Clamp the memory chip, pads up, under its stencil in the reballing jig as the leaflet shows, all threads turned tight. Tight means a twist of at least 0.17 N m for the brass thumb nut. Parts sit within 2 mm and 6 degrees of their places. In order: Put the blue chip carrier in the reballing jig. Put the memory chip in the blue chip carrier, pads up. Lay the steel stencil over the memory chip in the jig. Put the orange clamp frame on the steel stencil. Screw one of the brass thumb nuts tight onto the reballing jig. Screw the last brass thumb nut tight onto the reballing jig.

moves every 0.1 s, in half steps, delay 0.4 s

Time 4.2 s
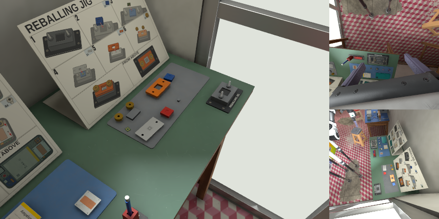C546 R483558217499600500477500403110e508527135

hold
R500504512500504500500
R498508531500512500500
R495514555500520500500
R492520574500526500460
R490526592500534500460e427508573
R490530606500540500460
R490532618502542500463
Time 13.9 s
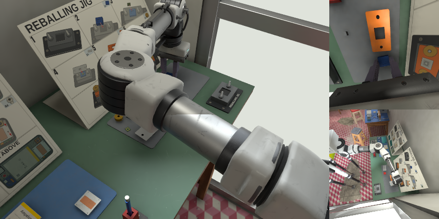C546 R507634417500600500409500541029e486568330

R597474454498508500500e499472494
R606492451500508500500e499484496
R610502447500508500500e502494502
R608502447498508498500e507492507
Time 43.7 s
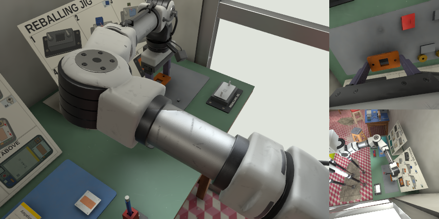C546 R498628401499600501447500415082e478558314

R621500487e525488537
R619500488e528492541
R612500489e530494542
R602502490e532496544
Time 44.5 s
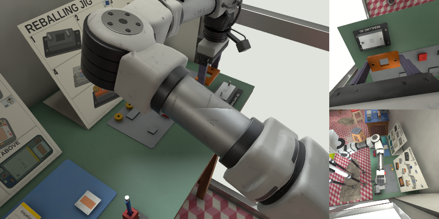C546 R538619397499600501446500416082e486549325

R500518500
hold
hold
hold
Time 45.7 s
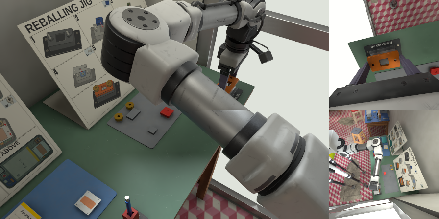C546 R550626396499600501445500416082e490552331

R500510500
R500510500
R500510500
R500510500
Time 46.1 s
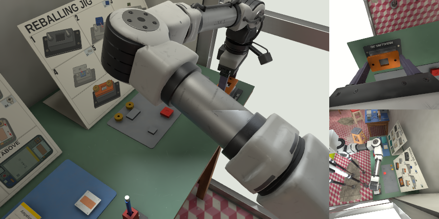C546 R550627396499600501446500416082e490553331

R500510500
R500510500
R500510500
hold
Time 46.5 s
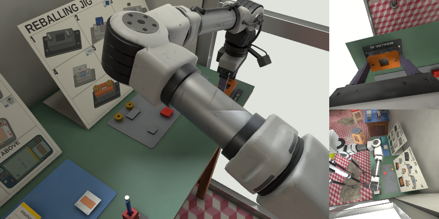C546 R550629396499600501446500416082e490554332

R500502500
hold
hold
R500500500500500500510
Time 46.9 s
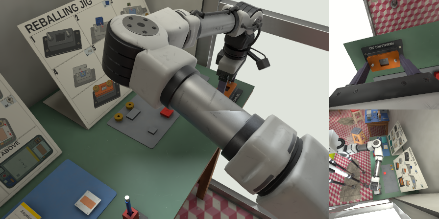C546 R550631396499600501446500416082e490555332

hold
hold
hold
hold
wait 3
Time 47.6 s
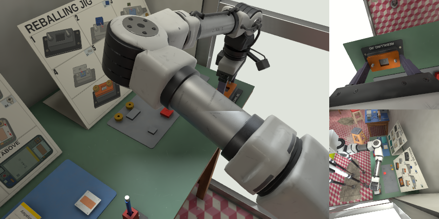C546 R550631396499600501446500416090e490555332

R500480500e502482498
R496458499500500500460e501470492
R479440495500504500460
R456442490500506500460
R421460485500508500500
R392486476500510500460e454496430
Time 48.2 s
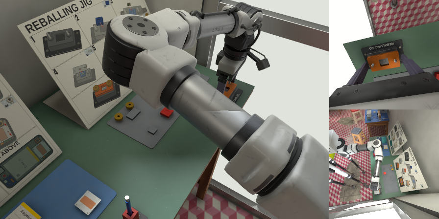C546 R550631396499600501446500416092e490554332

R375500473500512500467e451502420
R371500473500512500500e457504421
R371500473500512500500e463508424
R373500473500512500500e470508431
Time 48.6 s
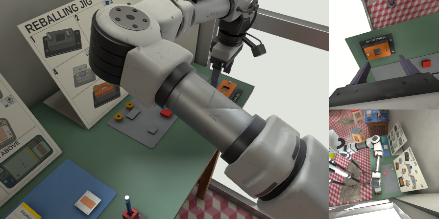C546 R542619395499600501443500418073e486549324

R373500473500512500500e475508435
R373500473500512502500
R377502474500512502500
R390508477500510502500
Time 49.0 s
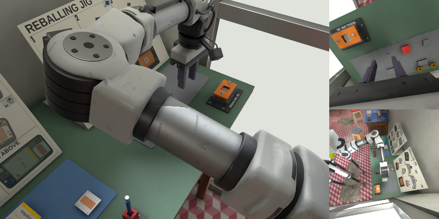C546 R515619389500600501436501423040e476550308

R421526483500508500500e491518475
R452544490500508500500e494518489
R477548497e496522499
R492538499
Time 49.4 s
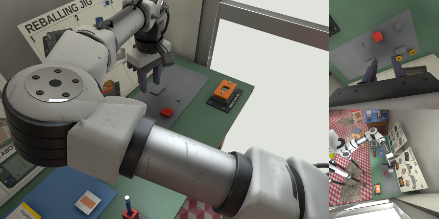C546 R489619383499600501429500429040e471553295

R500520500
hold
hold
R500500500
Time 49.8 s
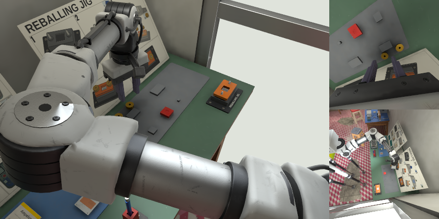C546 R477627381500600501426501433040e470557291

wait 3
R500516500
R500532500
R500540500
R498534500
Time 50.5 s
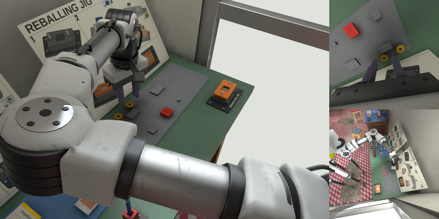C546 R477629381500600501426500433040e470559291

R500520500
hold
hold
R500500500500500500460
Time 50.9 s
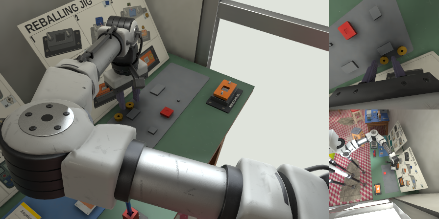C546 R477634381500600501426500433040e469562291

hold
hold
hold
hold
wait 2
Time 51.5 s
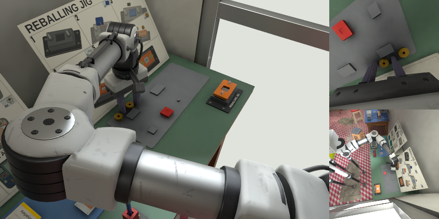C546 R477637381500600501426500433040e469563292

hold
R500480500500498500500e502482502
R500456500500494500500
R502432500500484500500
R508424503498474500500
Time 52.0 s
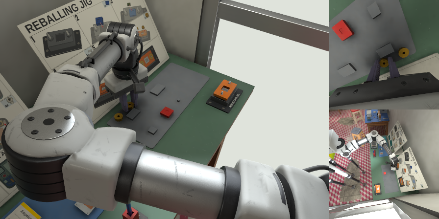C546 R477637381500600501426500433023e469563292

R542432512498466500500e510458515
R580452523500460500500e515460532
R607476530500458500500e519468548
R617492532500456498500
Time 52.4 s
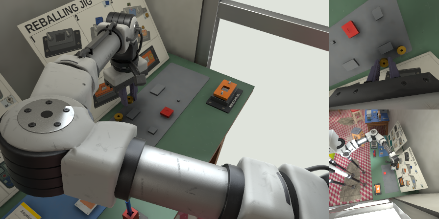C546 R477629381499600501429500429023e470559291

R622500534500456498500
R622500534500456498500
R622500534500456500500e534484572
R621500532500454500500e541482575
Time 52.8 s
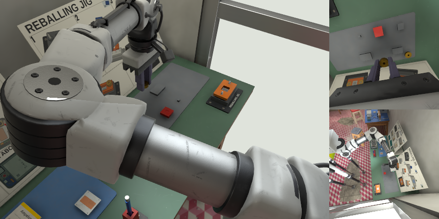C546 R491618385499600501451500413023e472551297

R620500534500454500500e547484576
R620500534500456498500e551490576
R613500531500458500500e552492572
R605500528500460500500e553492565
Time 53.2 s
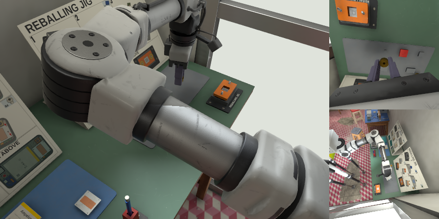C546 R516618392499600500481500402023e478548311

R584512523502466500500
R559526518502474500500
R532532510500482498500
R510530503500488498500
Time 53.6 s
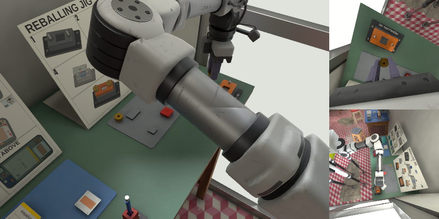C546 R538619398499600500509500400023e489545327

R500518500
hold
R500500500
hold
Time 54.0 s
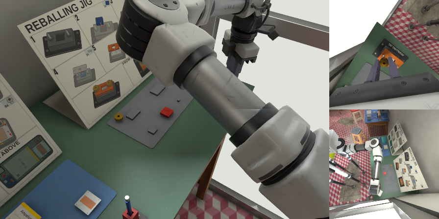C546 R554623402499600500532501405023e496547336

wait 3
R500502500
R500504500
R500506500
R500508500
R500508500
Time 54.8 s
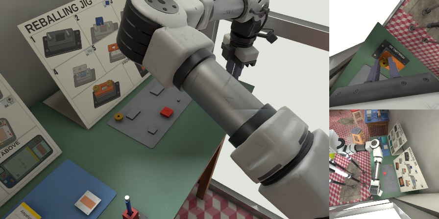C546 R555625402499600501534501406023e496548336

R500508500
R500506500
R500508500
R500506500
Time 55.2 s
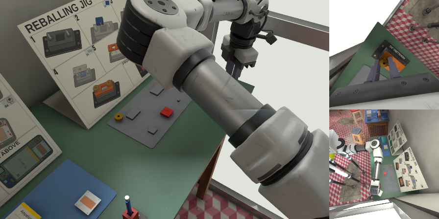C546 R554626403499600501534501406023e496549337

hold
hold
R502502500500548500504e500500500
R502502500500598500500
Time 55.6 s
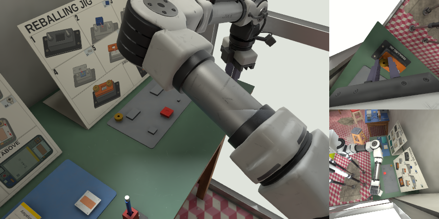C546 R554628403499600501534501406023e496550337

R502502500500624502500e494520501
R502502498500626500500e494520501
R502502498500626500500
R502502498498626500500e496518501
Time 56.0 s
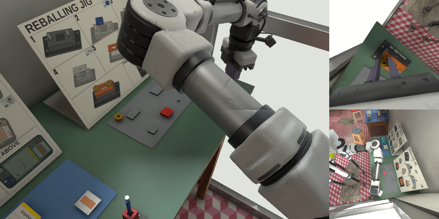C546 R554628403499600501523501403023e496550337

R502502498498626500500
R502502498498626500500e498516502
R499502496500626502500
R499502496500626502500e498510500
